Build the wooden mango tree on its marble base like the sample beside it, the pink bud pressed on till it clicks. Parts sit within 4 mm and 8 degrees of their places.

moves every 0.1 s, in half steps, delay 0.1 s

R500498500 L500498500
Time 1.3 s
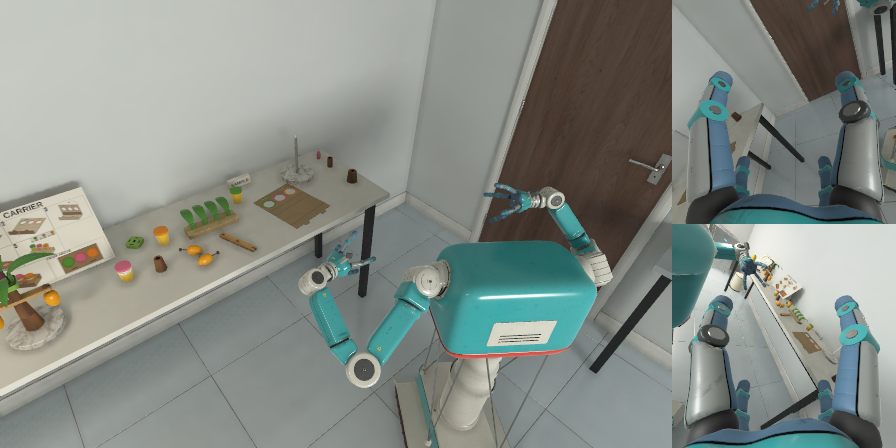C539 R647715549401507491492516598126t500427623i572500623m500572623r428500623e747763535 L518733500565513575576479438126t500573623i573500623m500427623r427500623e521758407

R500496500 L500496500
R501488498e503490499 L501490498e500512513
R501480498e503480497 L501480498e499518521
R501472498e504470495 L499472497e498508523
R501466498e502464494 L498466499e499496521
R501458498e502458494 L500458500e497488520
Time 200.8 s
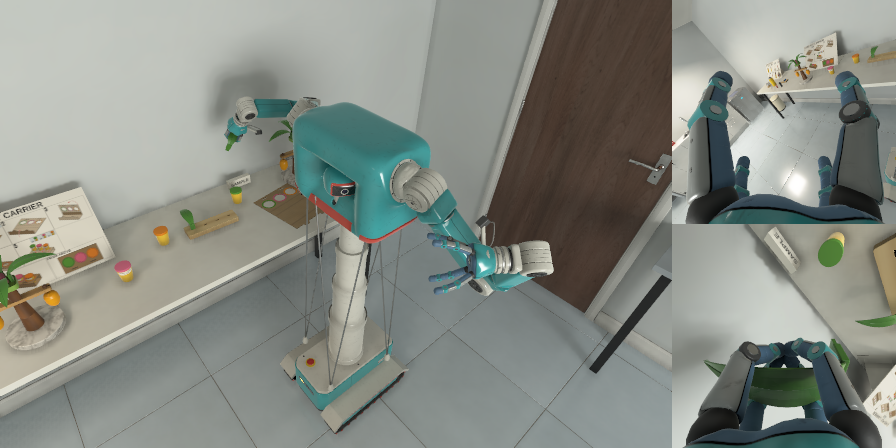C539 R395701648452577542426490433000t500493622i508500621m500507622r494500622e481679661 L556658414401513507505479598126t500573623i573500623m500427623r427500623e609708454

R588500586482528502500i493499497m498490494r513499492e605558450
R587500584477528494500i493499497m498490494r513499492e583526463
R587498584473528486500i493499497m498490494r513499492e564492482
R586498586471528481500i493499496m498490494r513499492
R588498588472530477500i493499496m498490494r513499492
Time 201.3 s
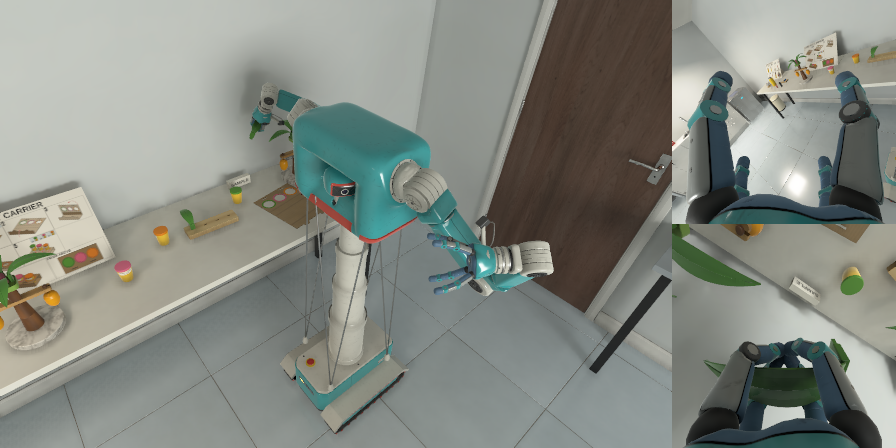C539 R420701671469589534411485458000t500493622i508500621m500507622r494500622e502683653 L556658414401513507505479598126t500573623i573500623m500427623r427500623e609708454

R586498587473530475500i493499496m498490494r513499492
R586496586475530474500i493499497m498490494r513499492
R586496586479528476500i494499497m498490494r513499492
R586498586480526478500i494499497m498490494r513499492e501474509
R586498586486526480500i493499497m498490494r514499492e494490506
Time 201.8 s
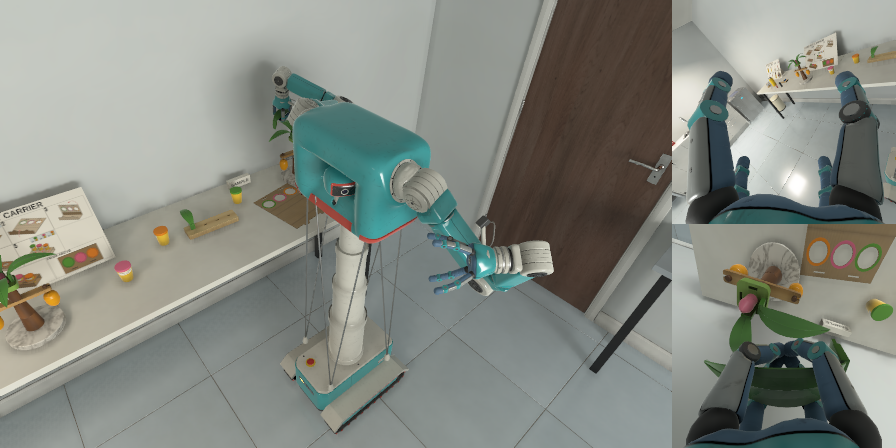C539 R444701695497599517401499486000t500493622i508500621m500507622r494500622e507672655 L556658414401513507505479598126t500573623i573500623m500427623r427500623e609708454

R586498586491524484500i493499497m498490494r514499492e489496507
R588502586494522487500i493499497m498490494r514499492e492494506
R584512581497520490500t499507496i493499496m497490494r514499491e492496506
R560544557500518494500t499507496i493499496m497490494r514499491e494514498
R532578530501514496500t499507496i493499496m497490494r514499491
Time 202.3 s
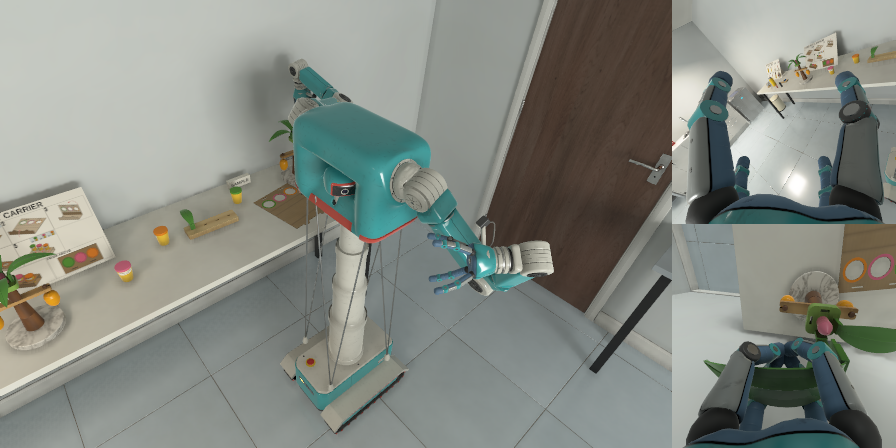C539 R465703715509599510400509504000t500493622i508500621m500507622r494500622e505671656 L556658414401513507505479598126t500573623i573500623m500427623r427500623e609708454

R509580512t499507496i494499497m497490494r514499491
R497558501t499507496i494499497m497490494r514499491
R497530497t499507496i494499497m497490494r514499491
R499508497502502501500t499507496i494499497m497490494r514499491
Rt499507496i494499497m497490494r514499491
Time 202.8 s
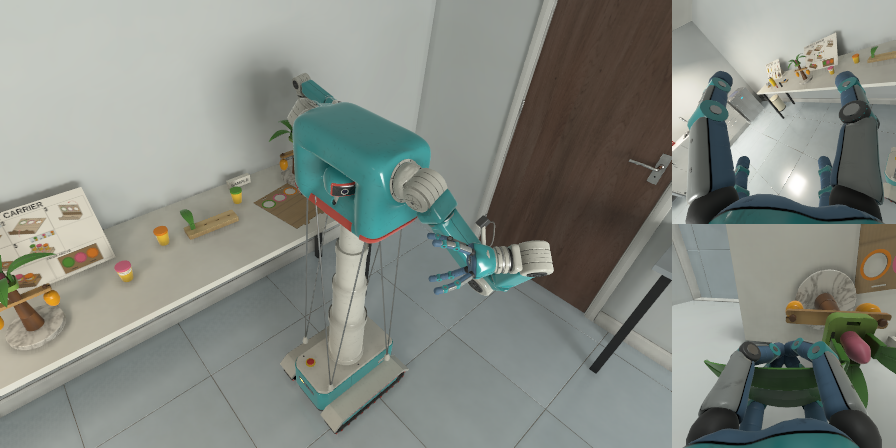C539 R467719717510599510401510509000t500493622i508500621m500507622r494500622e504678654 L556658414401513507505479598126t500573623i573500623m500427623r427500623e609708454

R498498499500500500500t499507496i494499497m497490494r514499491
Rt499506497i495499498m497491495r513499492
R496504499t499505498i497499499m497492496r512499493
R496510499498500499500t499504498i498499500m497494497r511499494
R495514496498502499500t499504498i498499499m497494497r510499494
R495514496498502499500t499504498i499499499m497495497r510499494
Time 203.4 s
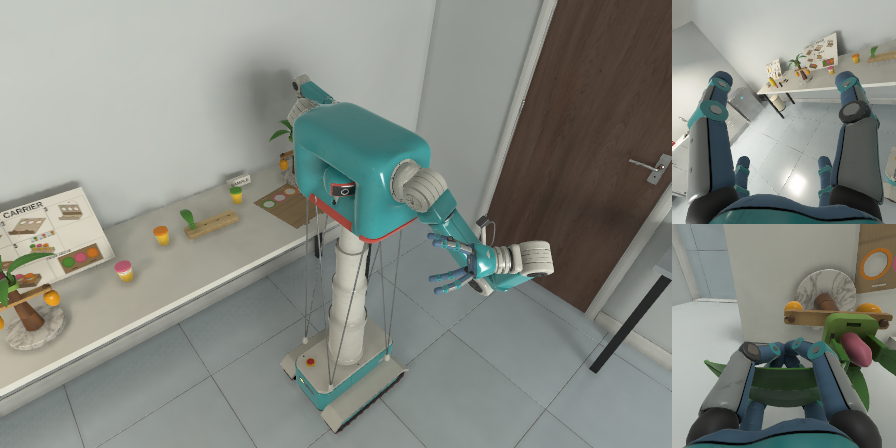C539 R467721717511599509401510510001t500493622i509500622m500507622r494500622e503679654 L556658414401513507505479598126t500573623i573500623m500427623r427500623e609708454

R497514497t499504498i498499499m497495497r510499494
R498516499t499504498i499499500m497495498r509499495
R500516500t499504498i499499500m498495498r509499495
R500514500t499503498i498499500m498496498r509499495
R500512500t499503498i498499499m498495497r509499495
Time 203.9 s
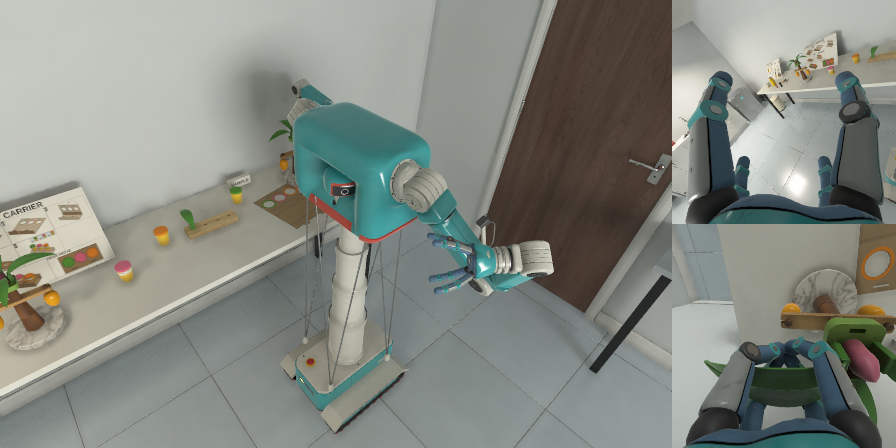C539 R466726716511599509401510510001t500493622i510500623m500507622r494500622e502681653 L556658414401513507505479598126t500573623i573500623m500427623r427500623e609708454

R500512500t499503498i498499499m498495497r509499495
Ri498499499m498496498r508499495
Ri499499499m498496498r508499495
Ri499499499m498496498r508499495
Ri499499499m498496498r508499495
Rt500503499i499499500m498497499r506499497
Rt500501500m499499500r502500499
Rt500499500i501500500m500501500r499500500
Rt500498500i502500500m500502500r498500500
Rt500497500i504500500m500503500r497500500
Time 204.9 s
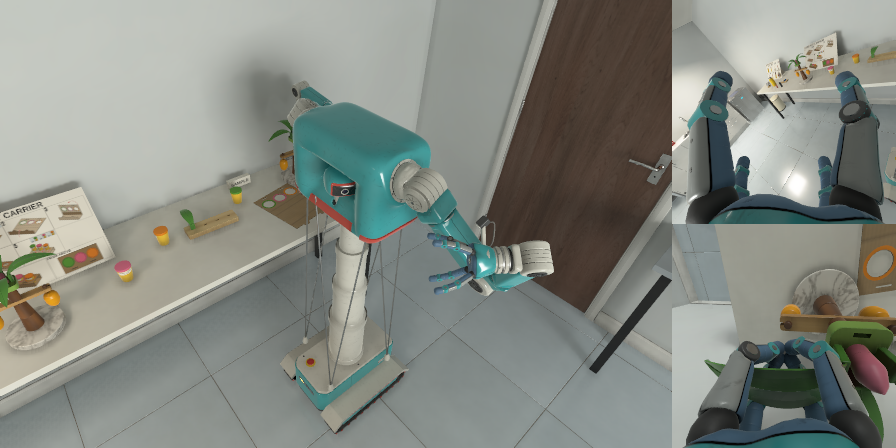C539 R466727716511599508401510510004t500491622i510500622m500509622r491500623e502682653 L556658414401513507505479598126t500573623i573500623m500427623r427500623e609708454

Rt500496500i505500500m500504500r496500500
Rt500494500i505500500m500506500r494500500
Ri503500501r494500501
Rt500496501i502500501m500504501
hold
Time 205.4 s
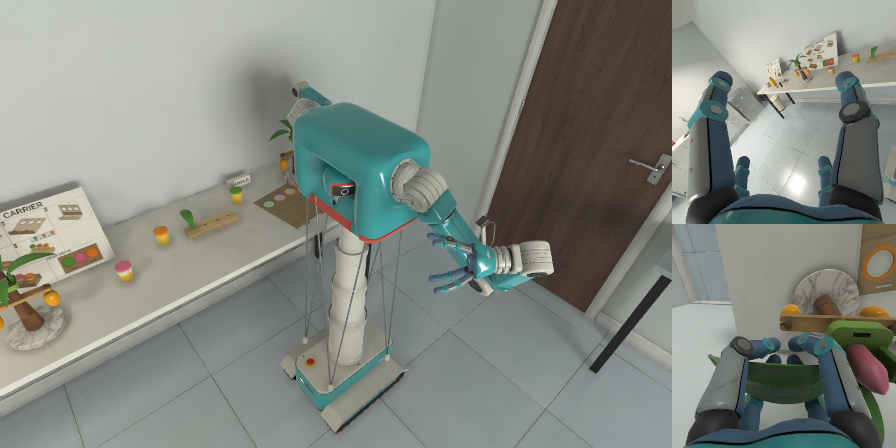C539 R466728716511599509401510510018t500484623i516500623m500515623r485500623e502682653 L556658414401513507505479598126t500573623i573500623m500427623r427500623e609708454

Rt500495500i504500500m500506500r495500500
R500494500t500487500i513500500m500513500r487500500
R500490500t500480500i521500500m500521500r479500500
R500488500t500481500i520500500m500520500r480500500
R500490500m500514500
R498490499
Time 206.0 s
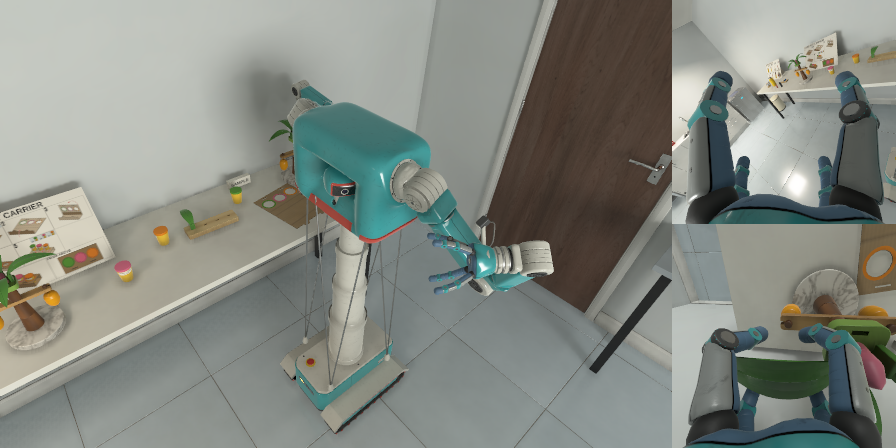C539 R466726716511599509401510510059t500463623i535500623m500535623r465500623e502681653 L556658414401513507505479598126t500573623i573500623m500427623r427500623e609708454

R498488499
R500488500
R501488498
R499488497
R498490499
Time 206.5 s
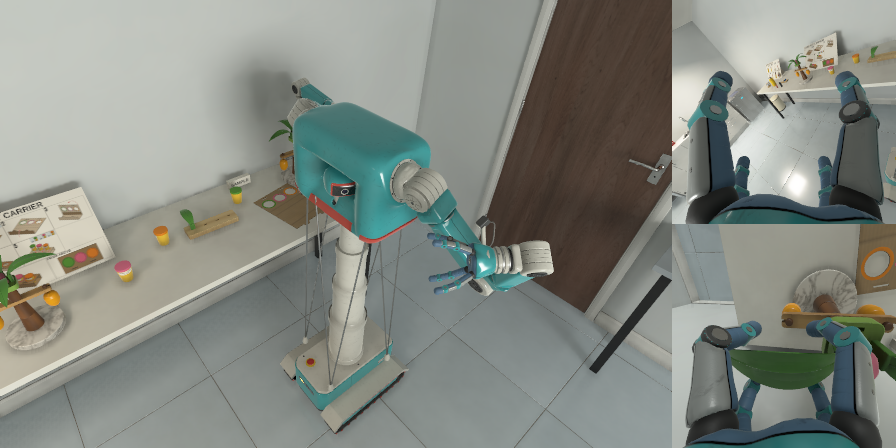C539 R466723716511599509401510510066t500460623i540500623m500540623r461500623e503680654 L556658414401513507505479598126t500573623i573500623m500427623r427500623e609708454

R497488501
R500486500
R500484500
R500482500
R500476500
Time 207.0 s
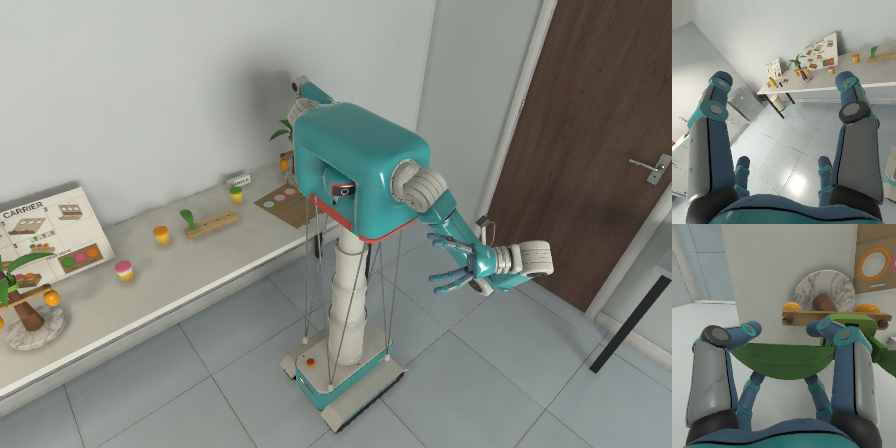C539 R466720716511599509401510510066t500460623i540500623m500540623r461500623e503678654 L556658414401513507505479598126t500573623i573500623m500427623r427500623e609708454

R500472500
hold
R498492499
hold
R500498500
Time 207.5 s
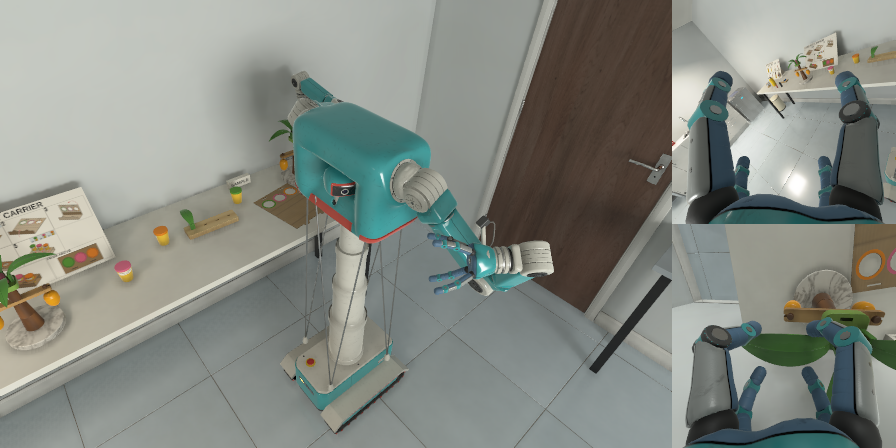C539 R466716716511599509401510510066t500460623i540500623m500540623r461500623e503677655 L556658414401513507505479598126t500573623i573500623m500427623r427500623e609708454

R501496498
R501486498
R498472499
R492444493499502502500
R481426483501506503500t500501500i499500500m500499500r502500500e497480509
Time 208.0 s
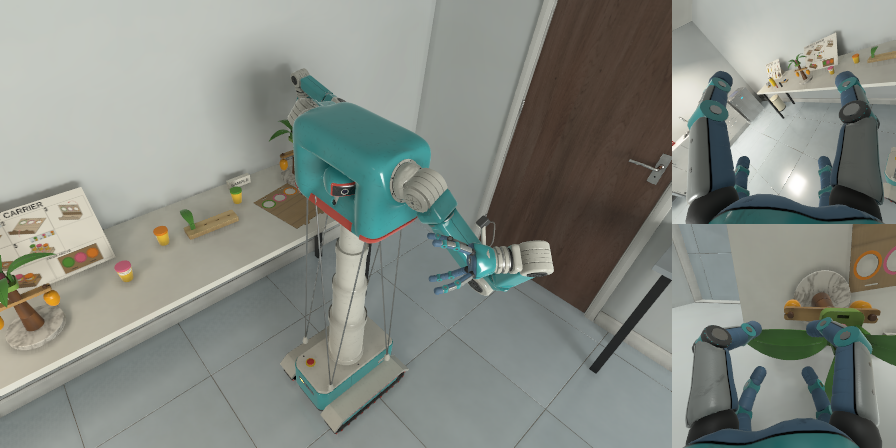C539 R466710716511599508401510511066t500460623i540500623m500540623r461500623e504674656 L556658414401513507505479598126t500573623i573500623m500427623r427500623e609708454

R452436456502512505500r501500500e490500505
R425460429504518508500r501500500e485520499
R413482416509520512500r499500500e487530493
R412494414511522517500e488534492
R412498414513526524500e486544486
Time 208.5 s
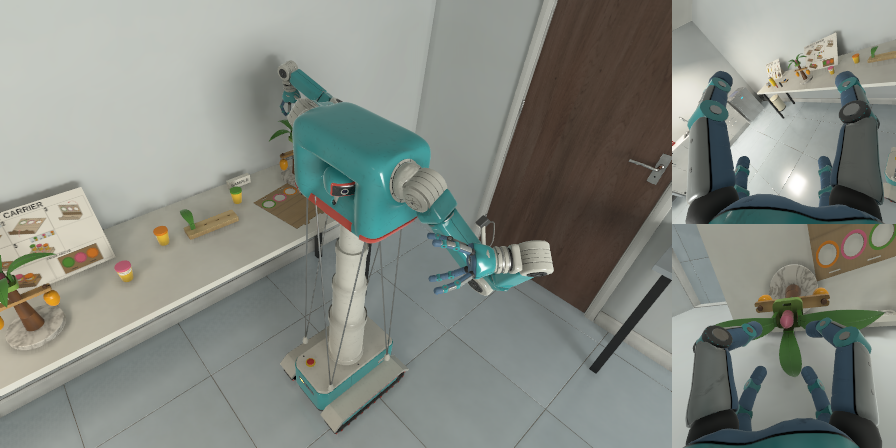C539 R447701698503599514404499526065t500461623i539500623m500539623r461500623e501678655 L556658414401513507505479598126t500573623i573500623m500427623r427500623e609708454

R412498414515526531500e492538487
R412500414518526538500e490544481
R412500412519528543500
R412498414518528546500e474550478
R412500414516526546500e473546480
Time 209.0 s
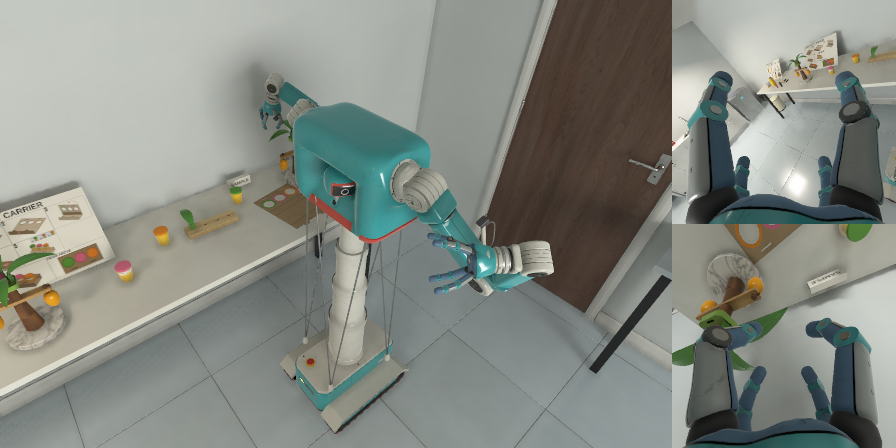C539 R422701674474591533420461546065t500461623i539500623m500539623r461500623e496691650 L556658414401513507505479598126t500573623i573500623m500427623r427500623e609708454

R412500414510526544500e459544483
R412498414504526542500e443534493
R410498413498526535500e429512509
R410498413490526528500e413482529
R409498415481528517500e392456541
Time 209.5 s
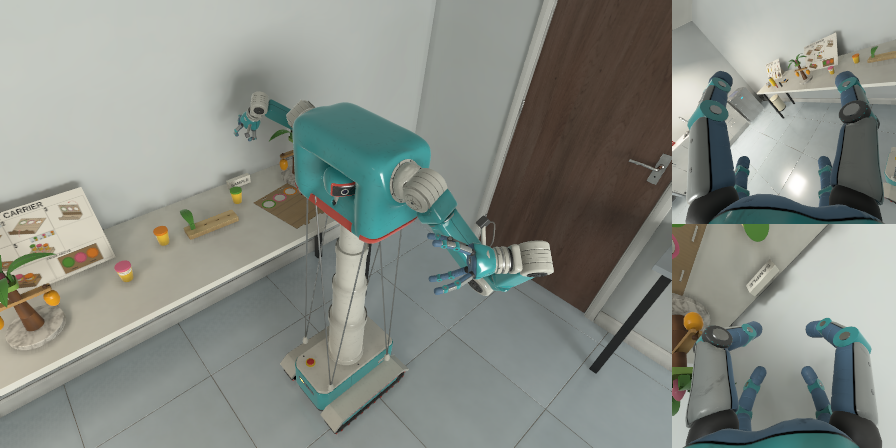C539 R398700651454577544452437561065t500461623i539500623m500539623r461500623e479696651 L556658414401513507505479598126t500573623i573500623m500427623r427500623e609708454

R408500417472528507500e371440535
R408502417466530499500e363434522
R410506417463532489500e363426509
R413520421462532482500e373422493
R417540424460532480500e395424486
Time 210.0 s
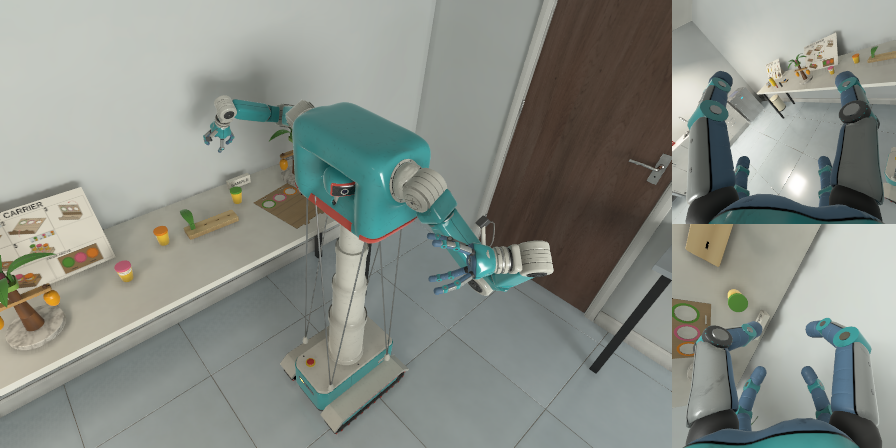C539 R373704628470590530471461587065t500461623i539500623m500539623r461500623e442677656 L556658414401513507505479598126t500573623i573500623m500427623r427500623e609708454

R427566436462534480500e414458472
R438586448465534479500e430506458
R446598454471530481500e444544448
R450604455476528483500
R452606456481526487500
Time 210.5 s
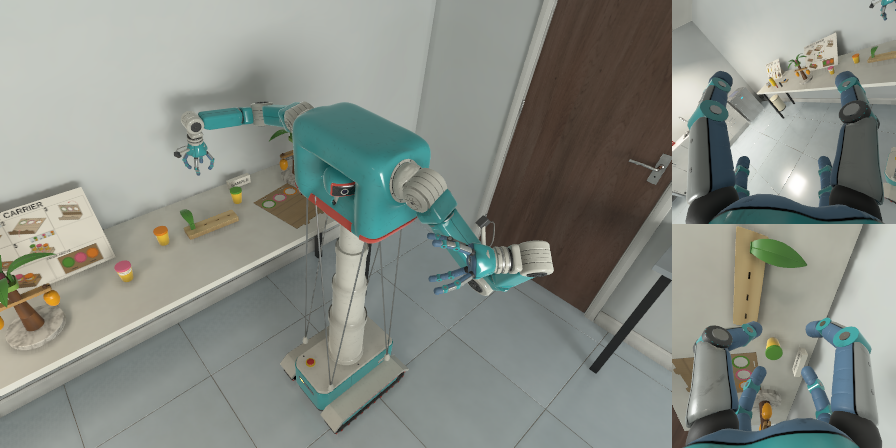C539 R358724614492599510493490599065t500461623i539500623m500539623r461500623e426676647 L556657414401513507505479598126t500573623i573500623m500427623r427500623e609708454

R454606456486524491500
R457606459491522497500
R460602463496518501500
R469584472498512499500
R483556483
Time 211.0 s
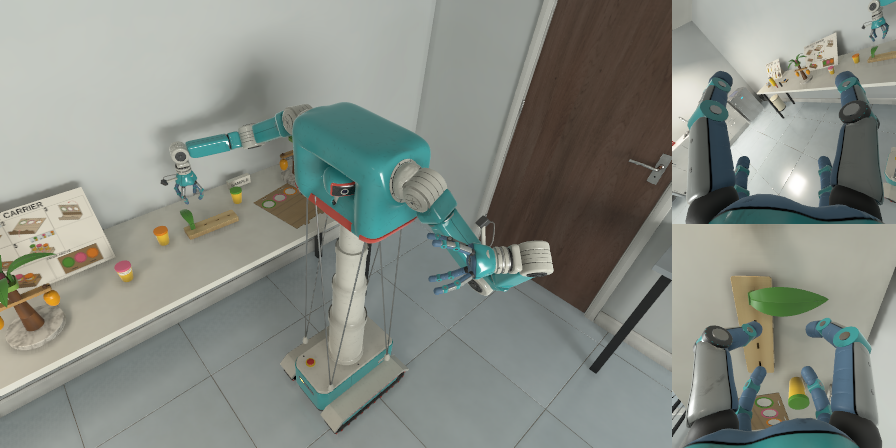C539 R346755602500600501514499599065t500461623i539500623m500539623r461500623e414693625 L556658414401513507505479598126t500573623i573500623m500427623r427500623e609708454

R494528494
hold
R501498503
hold
R498500499
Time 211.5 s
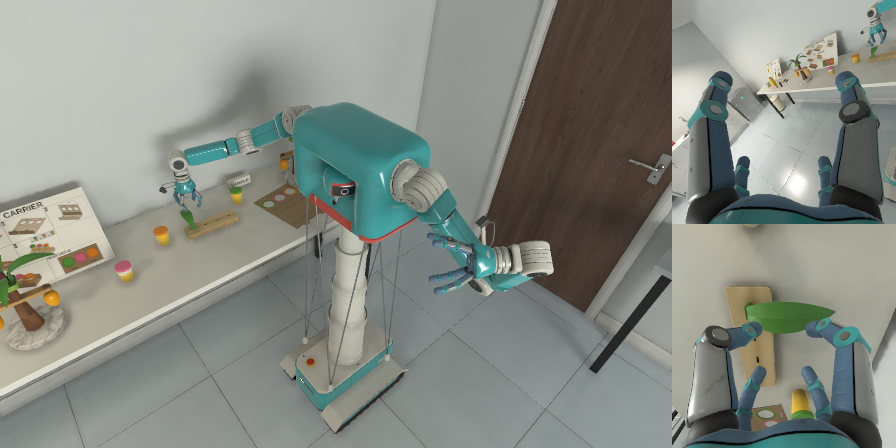C539 R345759601500600501515499599065t500461623i539500623m500539623r461500623e413695622 L556658414401513507505479598126t500573623i573500623m500427623r427500623e609708454

R491512495499500502500
R484526490
R481534487
R481534487499500502500r501500500
R488530492t500504499i494500499m500494499r506500499
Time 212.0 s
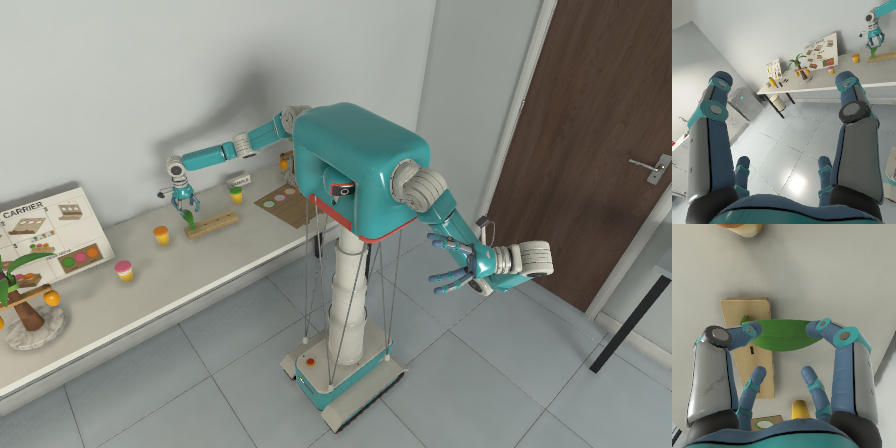C539 R341766598499600500515500599065t500461623i539500623m500539623r461500623e410696615 L556658414401513507505479598126t500573623i573500623m500427623r427500623e609708454

R495528496t500503500i497500500m500497500r503500500
R498526499i497500500m500497500r503500500
R500526500t500506500i492500499m500492499r508500499
R500524500t500508499i489500498m500489498r511500498
R500522500
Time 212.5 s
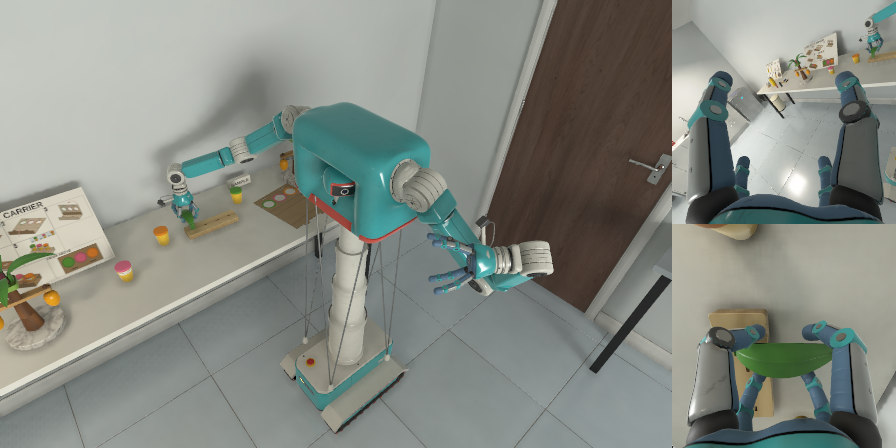C539 R340774598498600500515500599049t500468623i530500622m500530622r470500622e409698609 L556658414401513507505479598126t500573623i573500623m500427623r427500623e609708454

R502520501t500503501i499500501m500499501r501500501
R500516500t500502501i499500501m500499501r501500501
R499510502t500501501i501500502m500501502r500500502
R499508502t500502500i499500500m500499500r502500500
R502506501t500505498i493500498m500493498r508500498
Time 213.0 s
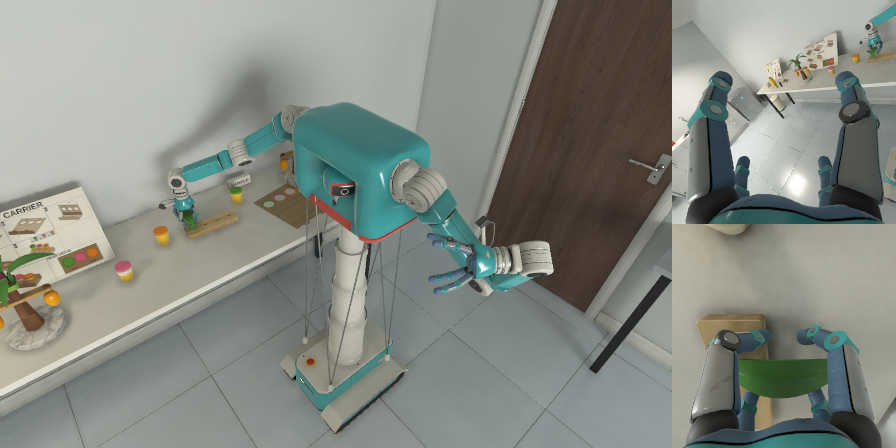C539 R340779598498600500515500599042t500472623i527500623m500527623r473500623e408698605 L556658414401513507505479598126t500573623i573500623m500427623r427500623e609708454

R501502498t500505500i496500500m500496500r505500500
R500502500i497500501m500497501
Rt500503501i498500501m500498501r502500501
R500500500t500504501i496500501m500496501r504500501
Rt500505500i496500500m500496500r504500500
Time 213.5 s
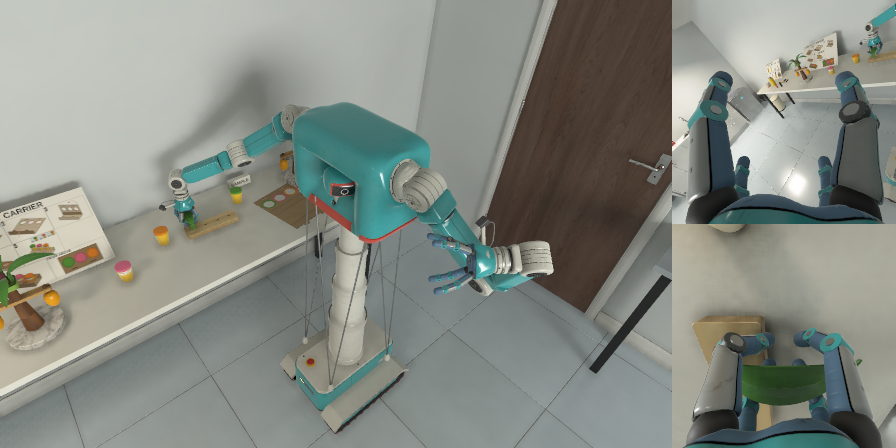C539 R340780598498600500515500599030t500479623i522500623m500522623r479500623e407698604 L556658414401513507505479598126t500573623i573500623m500427623r427500623e609708454

Rt500505500i495500500m500495500r505500500
R502498501t500505500i495500500m500495500r504500500
Rt500503498i495500498m500495498r505500498
Rt500502500i497500500m500497500r502500500
Rt500503499i496500498m500496498r505500498
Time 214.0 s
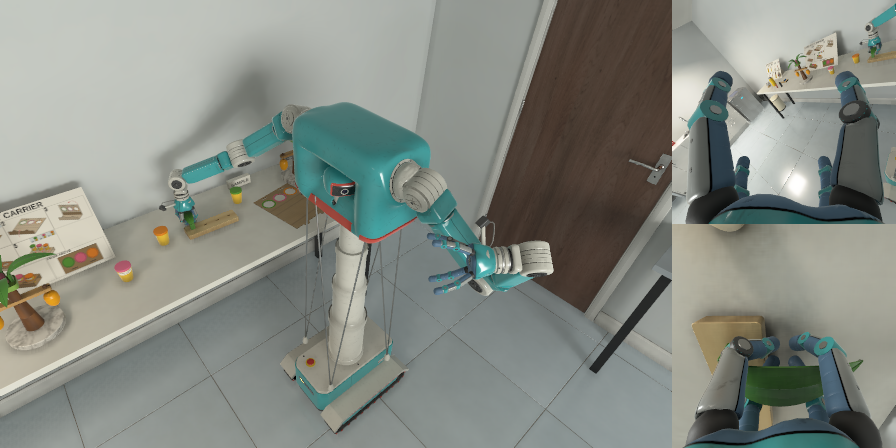C539 R340780598498600500515500599016t500485623i515500622m500515622r486500623e407698604 L556658414401513507505479598126t500573623i573500623m500427623r427500623e609708454

Rt500501501i499500501m500499501r502500501
Rt500504501i497500501m500497501r504500501
Rt500504501i497500501m500497501r503500501
Rt500505500i495500500m500495500r505500500
Rt500506500i495500500m500494500r506500500
Rt500501500i495500500m500495500r501500500
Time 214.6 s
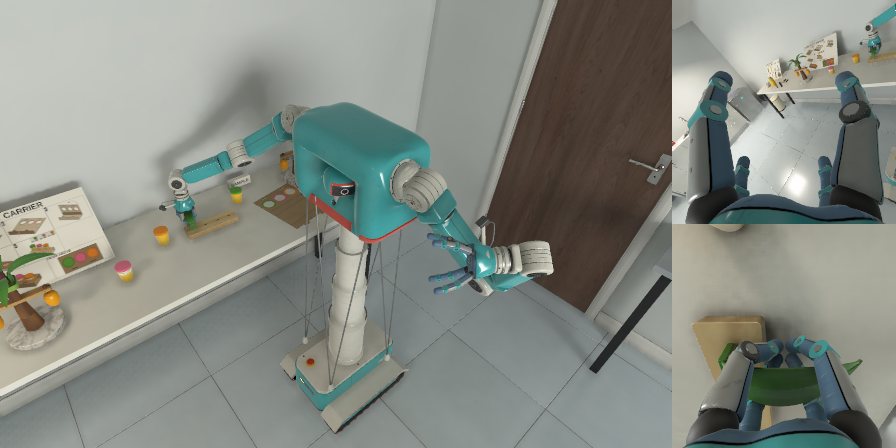C539 R340780598498600500515500599006t500491624i510500623m500510623r490500624e407698604 L556658414401513507505479598126t500573623i573500623m500427623r427500623e609708454

Ri495500500
Rt500504498i496500498m500496498r506500497
Rt500509496i492500495m500491495r512500494
Rt500511494i487500492m500487492r516500492
Rr514500492
Ri489500493
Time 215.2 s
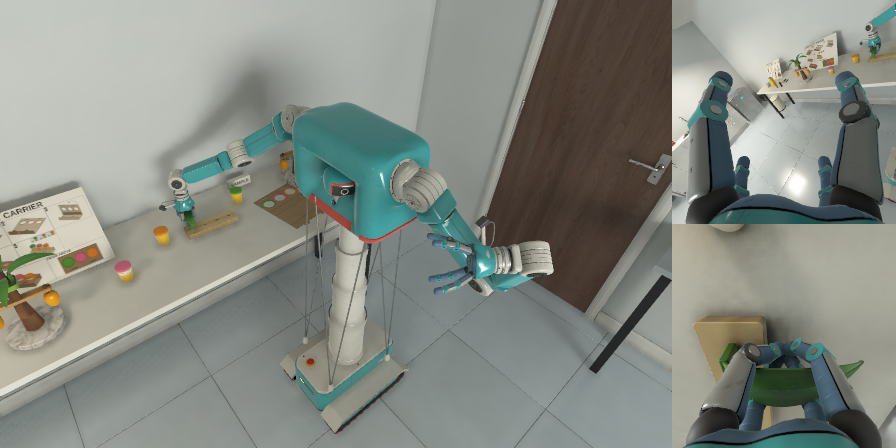C539 R340780598498600500515500599000t500494622i507500622m500507622r493500622e407698604 L556658414401513507505479598126t500573623i573500623m500427623r427500623e609708454

Rr512500493
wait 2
R500486500
R500470500
R502444501
R503420503498496499500
R505398504499472502500
R509388503501444504500e514460575
